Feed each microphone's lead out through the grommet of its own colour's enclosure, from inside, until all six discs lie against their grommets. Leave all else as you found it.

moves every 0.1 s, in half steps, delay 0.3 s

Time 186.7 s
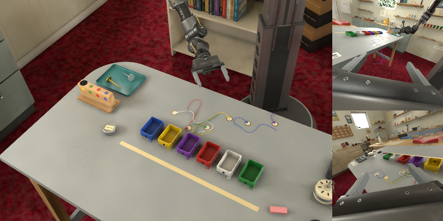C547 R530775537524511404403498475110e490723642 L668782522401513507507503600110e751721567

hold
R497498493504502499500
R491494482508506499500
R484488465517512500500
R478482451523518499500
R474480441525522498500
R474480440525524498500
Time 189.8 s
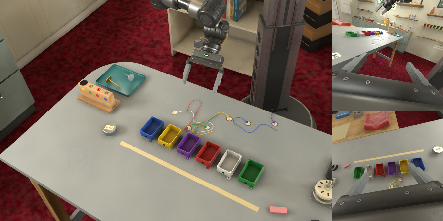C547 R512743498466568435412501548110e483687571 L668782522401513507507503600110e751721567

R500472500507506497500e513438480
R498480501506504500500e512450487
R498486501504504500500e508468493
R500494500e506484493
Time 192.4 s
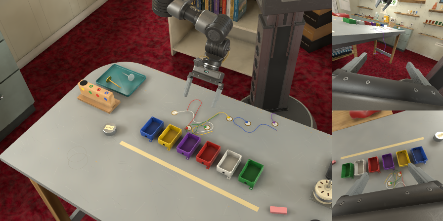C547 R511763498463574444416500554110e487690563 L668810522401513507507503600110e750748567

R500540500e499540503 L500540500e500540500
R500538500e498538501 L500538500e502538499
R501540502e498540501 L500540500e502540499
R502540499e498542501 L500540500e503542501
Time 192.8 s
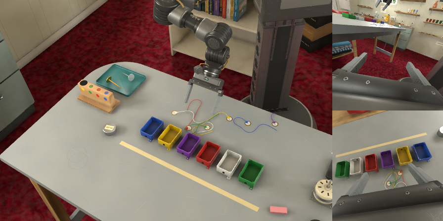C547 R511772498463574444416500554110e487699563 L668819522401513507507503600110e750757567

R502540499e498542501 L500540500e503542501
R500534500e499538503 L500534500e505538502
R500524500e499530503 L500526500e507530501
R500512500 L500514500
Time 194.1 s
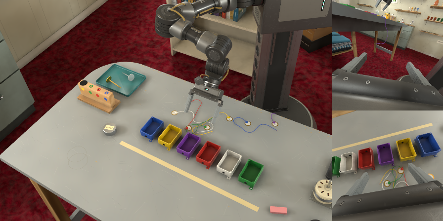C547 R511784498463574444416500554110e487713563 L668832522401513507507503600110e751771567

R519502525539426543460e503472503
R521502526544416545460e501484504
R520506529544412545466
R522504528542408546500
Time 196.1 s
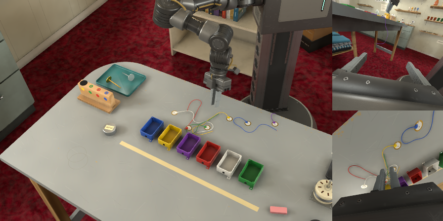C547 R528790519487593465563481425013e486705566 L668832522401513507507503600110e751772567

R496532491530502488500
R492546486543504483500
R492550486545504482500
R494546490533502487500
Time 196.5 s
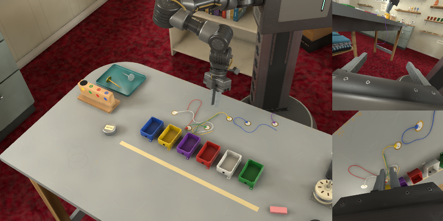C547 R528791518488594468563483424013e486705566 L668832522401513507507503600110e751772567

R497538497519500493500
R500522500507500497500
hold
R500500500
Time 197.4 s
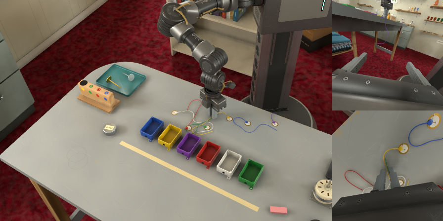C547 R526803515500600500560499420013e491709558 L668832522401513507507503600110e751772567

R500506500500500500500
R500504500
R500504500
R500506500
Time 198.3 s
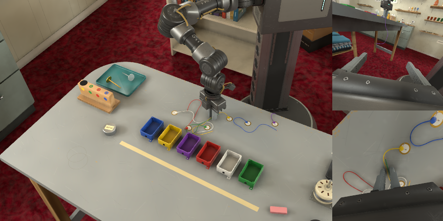C547 R526805516500600500559500420013e491710558 L668832522401513507507503600110e751772567

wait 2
R500498500
R500494500
hold
R500498500
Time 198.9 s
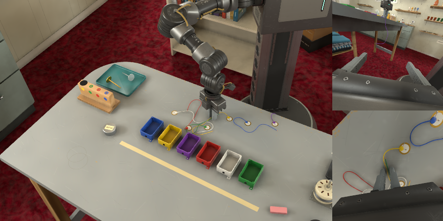C547 R526805516500600500559500420013e491710558 L668832522401513507507503600110e751772567

R503500497500502500500
R506500493
R509500490500504500500
R511500489500506500500
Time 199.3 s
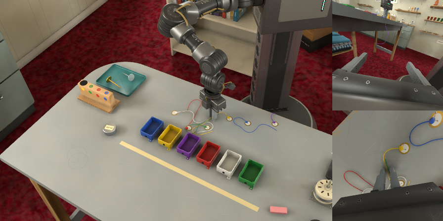C547 R526804515500600500559500420013e491710558 L668832522401513507507503600110e751772567

R511500489500506500500
R509500490500504500500
R506500493
R501500497500502500500
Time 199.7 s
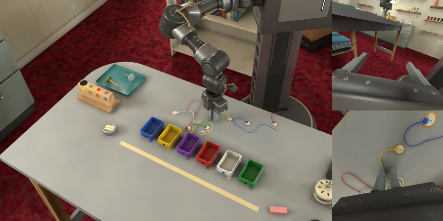C547 R528804513500600500557500418013e492710556 L668832522401513507507503600110e751772567

R500502500
R498506501
hold
R500504500
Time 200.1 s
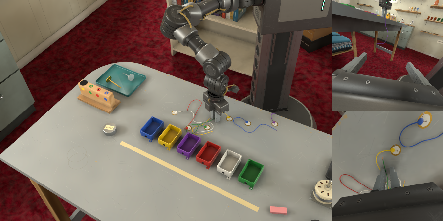C547 R529804512500600500555500417013e494710554 L668832522401513507507503600110e751772567

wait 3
R500504500500500500487
R500500500
R500484500
R500466500
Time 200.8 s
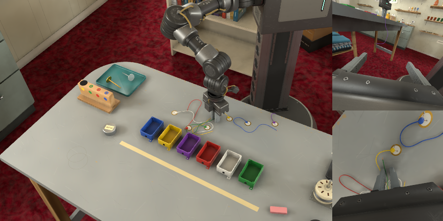C547 R529805512500600500555500416013e494710554 L668832522401513507507503600110e751772567

R500448500
R500440500
R502450499
R500470500
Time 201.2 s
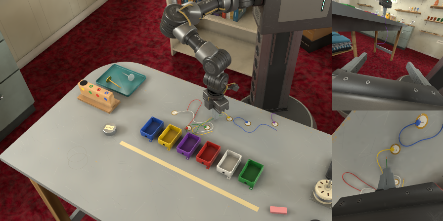C547 R529801512500600500555500417000e493709555 L668832522401513507507503600110e751772567

R500486500
R500494500
hold
hold
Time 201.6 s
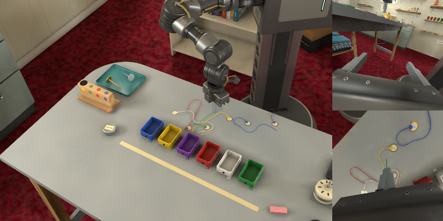C547 R529792512500600500555500416000e493704557 L668832522401513507507503600110e751772567

hold
R496488495494516502500e500486504
R493474492491534504500e498470512
R489456489484552502500e495468519
R488446486479566502500
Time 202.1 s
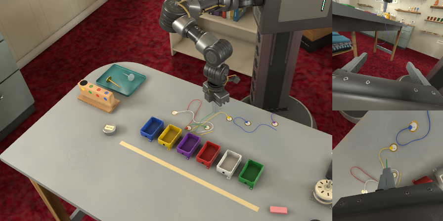C547 R529791512500600500555500416000e493704557 L668832522401513507507503600110e751772567

R484440483476574499500
R484440483475576497500e491472525
R484440483474578493500e493464526
R489442483473578491500e496470521
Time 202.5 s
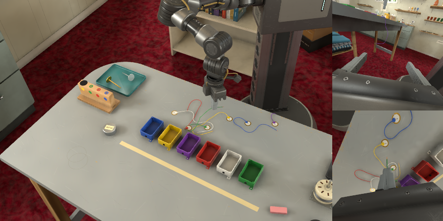C547 R527783510496599490524491403000e491699560 L668832522401513507507503600110e751772567

R491446484471576488500e493482520
R493448481470576484500e496484517
R493452483468576480500e499474520
R496454484468574479500e500474517
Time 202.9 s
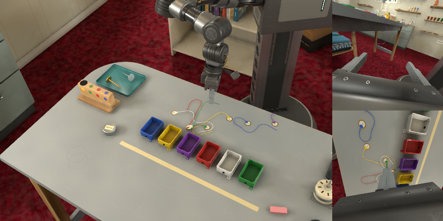C547 R524771506491596475470474408000e490693566 L668832522401513507507503600110e751771567

R498452484467572477500e499482513
R497452482467570472500e500488511
R495454483467570470500
R496456484466566468500e503480512
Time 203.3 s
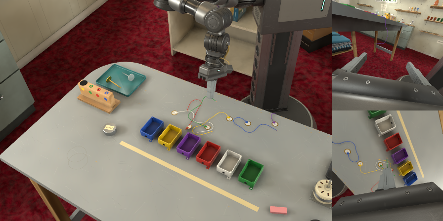C547 R522761503485591461425464445000e489688570 L668832522401513507507503600110e751772567

R498456484466560468500e503474514
R498460486468552470500e503478512
R498472490478538477500
R498484494486524486500
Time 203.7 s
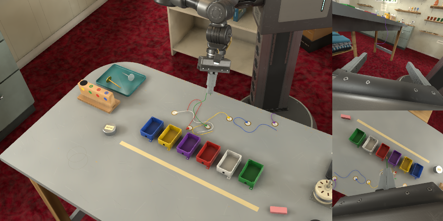C547 R522752499481583448403475496000e489685572 L668832522401513507507503600110e752772567

R499492496493512494500
hold
hold
R501500502500500500500
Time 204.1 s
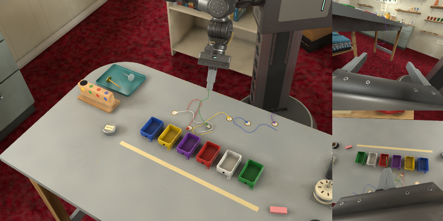C547 R521745497478577440404493527000e489682573 L668832522401513507507503600110e751771567

hold
hold
hold
hold
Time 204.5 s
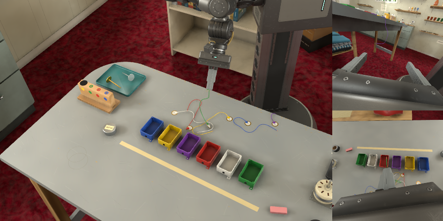C547 R521745497477576440404494529000e490682573 L668832522401513507507503600110e751771567

hold
hold
hold
hold
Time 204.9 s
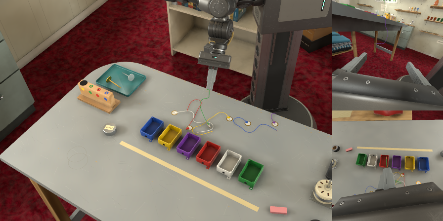C547 R521745497477576440404494529000e490682573 L668832522401513507507503600110e751771567

hold
hold
hold
hold
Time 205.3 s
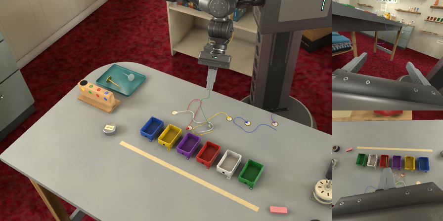C547 R521745497477576440404494529000e490682573 L668832522401513507507503600110e751771567

hold
R503480497497500499500
R510462494495500498500
R526458485494500496500
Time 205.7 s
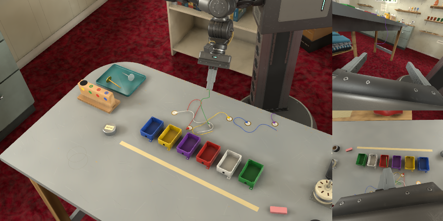C547 R521745497477576440404494529000e490682573 L668832522401513507507503600110e751771567

R543466474493498494500
R565484457494496490500
R580500446495496487500
R589508443497494486500e552484447
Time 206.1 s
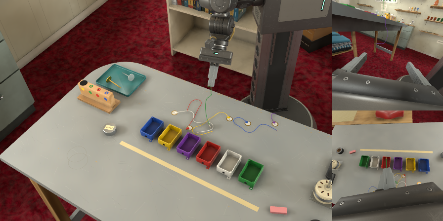C547 R524739495479575438404497529000e491680573 L668832522401513507507503600110e751771567

R593508441495494487500e554486446
R592508439494494485500e552496447
R589514436494494485500e551506445
R569526431497496488500e546516447
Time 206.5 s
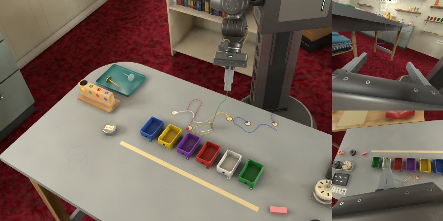C547 R539738485486574434404505526000e500676564 L668832522401513507507503600110e751772567

R548536427498498490500e539526448
R523540435
R505538448
R496530463499500498500
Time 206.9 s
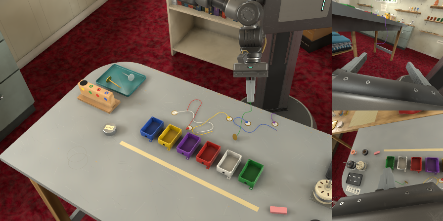C547 R556741472495573432404515523000e511676553 L668832522401513507507503600110e752772567

R493522473
R489530468502502499500
R485544457504502500500
R479562444507504501500
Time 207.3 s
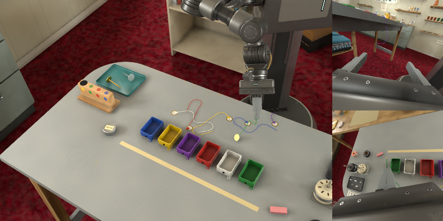C547 R559749460497573432404518523000e515682545 L668832522401513507507503600110e751772567

R475572439509504501500
R474578440512504502500
R471580443512506504500e541562458
R473582448513506506500
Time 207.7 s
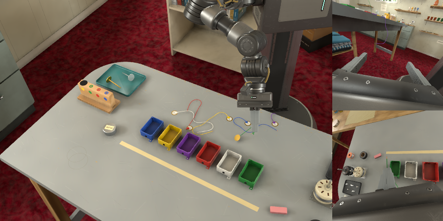C547 R556757452496575434405517525000e518688540 L668832522401513507507503600110e751772567

R474582452514506503500
R478570461513504501500
R486556476513502499500
R497540503514500492500
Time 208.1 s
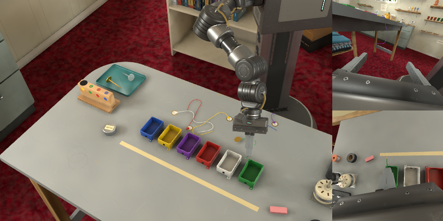C547 R550774440492581442405512530000e527700532 L668832522401513507507503600110e751772567

R509532529517496484500
R522532549524494473500
R533538556529492465500
R533544545530492467500
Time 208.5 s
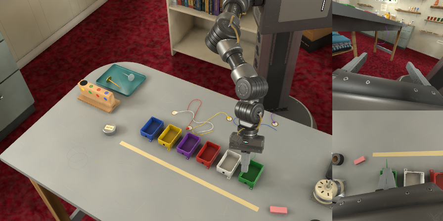C547 R548786435493587451406511532000e535709526 L668832522401513507507503600110e751772567

R530550527527494472500
R525548507521496483500
R516540496512498493500
R504524490506498498500
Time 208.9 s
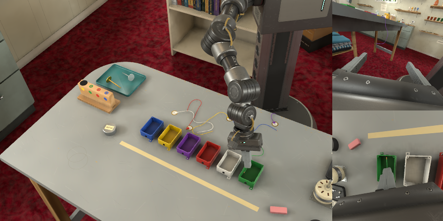C547 R553794444514593467408525531000e532714527 L668832522401513507507503600110e751772567

R497512488
hold
R497502497
hold
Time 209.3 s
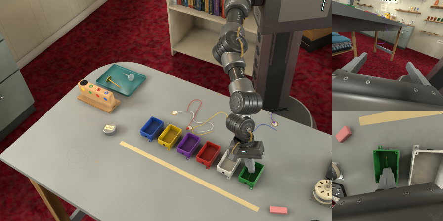C547 R556802444522595477410529532000e543722523 L668832522401513507507503600110e751772567

hold
hold
hold
hold
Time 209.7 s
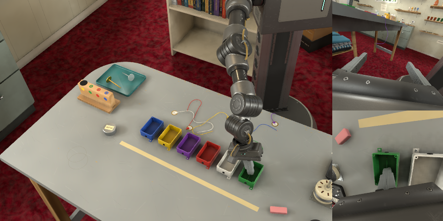C547 R556803443523595477410529532000e546723523 L668832522401513507507503600110e751772567

hold
R498500501502498499500
R497500499
R498500494
R495500493
R495500493
R496500495
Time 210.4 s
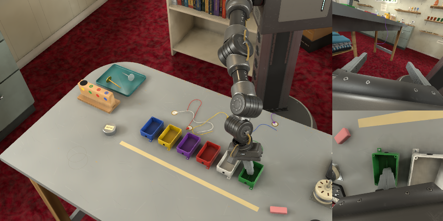C547 R555803443523595478410529531000e547724522 L668832522401513507507503600110e751772567

hold
hold
hold
hold
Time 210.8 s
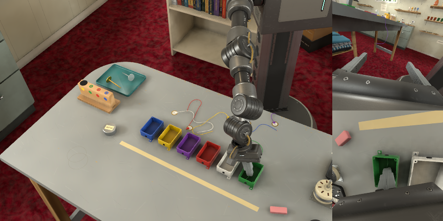C547 R554803442523595478410529531000e550726522 L668832522401513507507503600110e751772567

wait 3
R501500504
R502500506
R503500507
R503500507502500499500
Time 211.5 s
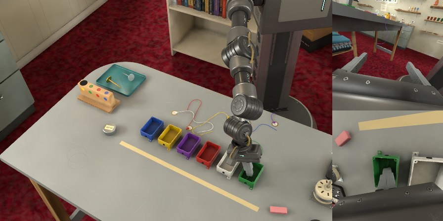C547 R555803442523595478410529531000e550726522 L668832522401513507507503600110e751772567

hold
hold
hold
hold
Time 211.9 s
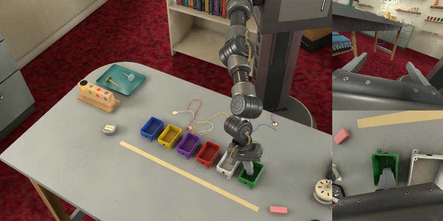C547 R555803443523595479410529532000e548725522 L668832522401513507507503600110e751772567

hold
R499500498498506501500
R501498497494510502500
R501498497494510502500
R501498497494508502500
